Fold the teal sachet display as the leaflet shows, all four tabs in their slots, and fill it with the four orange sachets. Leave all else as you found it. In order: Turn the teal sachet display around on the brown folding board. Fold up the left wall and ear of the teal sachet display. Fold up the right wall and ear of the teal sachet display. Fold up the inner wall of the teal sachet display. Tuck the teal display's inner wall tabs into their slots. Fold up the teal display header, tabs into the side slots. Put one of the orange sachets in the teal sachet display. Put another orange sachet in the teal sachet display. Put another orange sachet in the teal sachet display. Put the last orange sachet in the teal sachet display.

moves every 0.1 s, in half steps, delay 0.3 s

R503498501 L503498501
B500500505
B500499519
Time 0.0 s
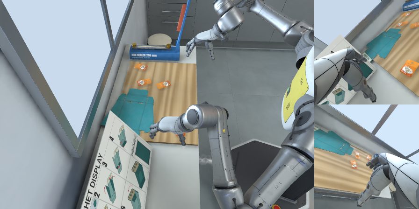C550 R547678471500600500408500540104t509490633i525612635m507613635r489613631e613639536 L505695367500600500592500460104t509510633i525388635m506387635r489387631e557695290

B500499537
B500498552
B499498562
B499498567
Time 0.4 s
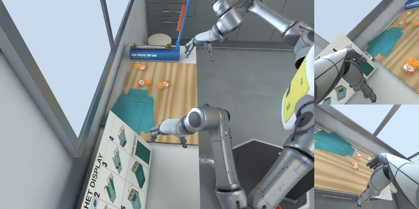C550 R546678468500600500408500538104t509490633i525612635m507613635r489613631e611639535 L506695364500600500593500462104t509510633i525388635m506387635r489387631e559695288

B500498566
B500498557
B500499544
B500499525
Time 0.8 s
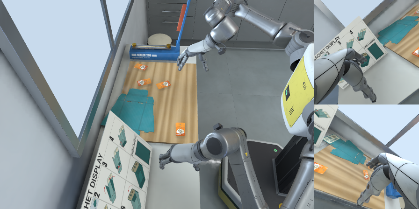C550 R536678448500600500402500522104t509490633i525612635m507613635r489613631e589639524 L514695338500600500598500478104t509510633i525388635m506387635r489387631e579695272

hold
hold
hold
hold
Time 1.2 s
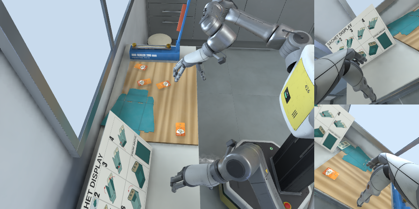C550 R530678431500600500400500509104t509490633i525612635m507613635r489613631e573639513 L523695319500600501600500491104t509510633i525388635m506387635r489387631e596695263

hold
Lm500501500
Li497500500m499516499r500509501
Li494500500m498543486r499540495
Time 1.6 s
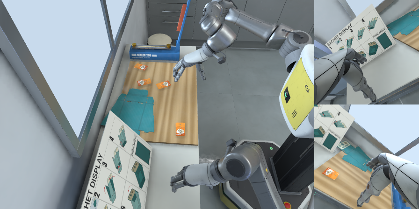C550 R530678431500600500400500509104t509490633i525612635m507613635r489613631e573639513 L523695319500600500600500491104t509510633i525388635m506387635r489387631e596695263

Li493500500m500558462r500566467
Li495500500m502544450r500554446
Lm502519463r502524453
Li499500500r501503474
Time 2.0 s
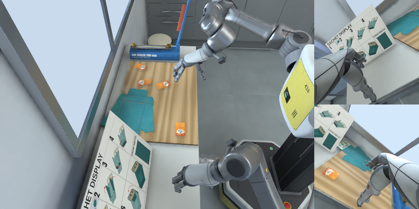C550 R530678431500600500400500509104t509490633i525612635m507613635r489613631e573639513 L523695319500600500600500491089t509510633i520388635m505422627r488417629e596695263

Lm500501495
Lr500500496
Rm500499500 Lm500500499
Ri498500500m499487501r500493501
